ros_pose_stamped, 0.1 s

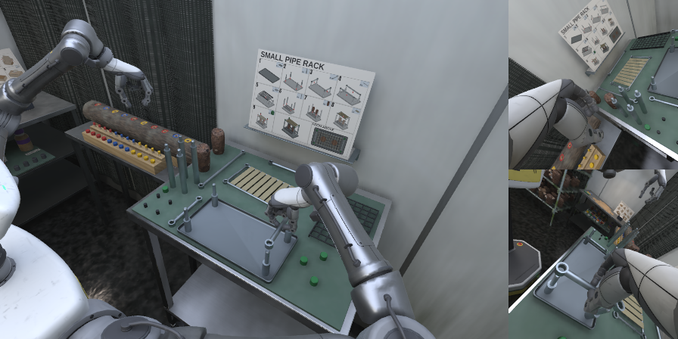R 558 -261 141, 0 0 -100, 0 100 0, 1, tips 18 38 122, 19 62 124, 7 49 68, -11 46 60. L 611 324 336, 0 0 -100, -87 49 0, 35, tips 14 -25 134, 26 -76 135, 6 -76 135, -11 -44 71. Base. Camera 40 -458 745, 70 39 -60, 52 -85 4
right_pose: {position: {x: 0.5585, y: -0.2607, z: 0.1414}, orientation: {x: -0.001, y: 1.000, z: 0.000, w: 0.000}}
right_gripper: {position: 0.0011}
right_thumb: {thumb_x: 0.0176, thumb_y: 0.0378, thumb_z: 0.1218}
right_index: {index_x: 0.0189, index_y: 0.0615, index_z: 0.1236}
right_middle: {middle_x: 0.0069, middle_y: 0.0487, middle_z: 0.0676}
right_ring: {ring_x: -0.0112, ring_y: 0.0464, ring_z: 0.0600}
left_pose: {position: {x: 0.6112, y: 0.3244, z: 0.3356}, orientation: {x: -0.507, y: 0.862, z: -0.001, w: 0.001}}
left_gripper: {position: 0.0345}
left_thumb: {thumb_x: 0.0144, thumb_y: -0.0253, thumb_z: 0.1341}
left_index: {index_x: 0.0259, index_y: -0.0763, index_z: 0.1351}
left_middle: {middle_x: 0.0065, middle_y: -0.0757, middle_z: 0.1352}
left_ring: {ring_x: -0.0106, ring_y: -0.0438, ring_z: 0.0710}
base: {forward: 0.0000, left: 0.0000, turn_left: 0.000}

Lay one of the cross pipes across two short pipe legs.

right_pose: {position: {x: 0.5582, y: -0.2605, z: 0.1314}, orientation: {x: 0.005, y: 1.000, z: 0.000, w: 0.000}}
right_gripper: {position: 0.0000}
right_thumb: {thumb_x: 0.0177, thumb_y: 0.0489, thumb_z: 0.1181}
right_index: {index_x: 0.0209, index_y: 0.0502, index_z: 0.1173}
right_middle: {middle_x: 0.0069, middle_y: 0.0484, middle_z: 0.0678}
right_ring: {ring_x: -0.0114, ring_y: 0.0456, ring_z: 0.0606}
left_pose: {position: {x: 0.6113, y: 0.3243, z: 0.3355}, orientation: {x: -0.507, y: 0.862, z: -0.001, w: 0.001}}
left_thumb: {thumb_x: 0.0147, thumb_y: -0.0253, thumb_z: 0.1341}
left_index: {index_x: 0.0259, index_y: -0.0764, index_z: 0.1350}
left_middle: {middle_x: 0.0064, middle_y: -0.0758, middle_z: 0.1351}
left_ring: {ring_x: -0.0106, ring_y: -0.0440, ring_z: 0.0707}
